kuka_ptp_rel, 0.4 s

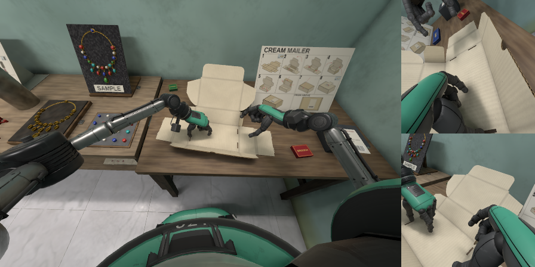R joints -13 40 14 125 69 -56 7, 427 -235 119, 9 51 -85, 97 15 19, 48, tips 15 4 124, 15 90 125, 7 44 74, -10 40 66, -21 39 60. L joints 63 22 -76 78 86 -56 -46, 473 -53 16, 0 0 -100, 2 100 0, 49, tips 15 -3 124, 15 -90 125, 6 -44 74, -10 -40 66, -21 -39 60. Torso joints 262. Base. Head -7 49. Camera 119 -10 525, 57 -8 -82, -12 -99 1

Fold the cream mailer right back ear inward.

R: PTP_REL {A1 -17.81, A2 -4.13, A3 8.94, A4 8.52, A5 7.86, A6 6.78, A7 -31.41}
L: GRIP(48.2)
L: SET_thumb({thumb_x -0.8, thumb_y -0.9, thumb_z 0.0})
